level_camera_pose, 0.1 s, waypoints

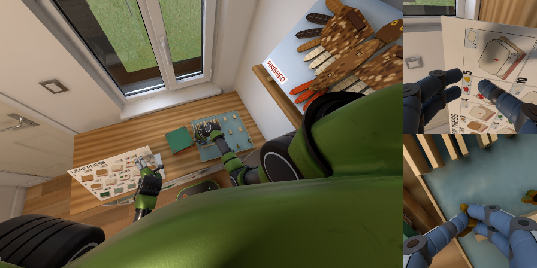R -3 940 380, 0 100 0, 100 0 -3, 0, tips 0 -9 145, 12 6 145, -12 10 147. L -327 721 176, -60 37 71, 13 92 -37, 18, tips 0 18 146, 12 -17 146, -12 -17 147. Base. Head -20 64. Camera 1771, 0 90 43, 100 0 0
R499735345500600500600500497000t500500500i500500500m500500500 L418680294440537571513592463018t500500500i500500500m500500500 B500500500 E500500

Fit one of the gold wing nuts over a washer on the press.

R497725347500600500600500497000t500507497i500499499m500489495 L418680294440537571514592463017t500499499i500501500 B500500501
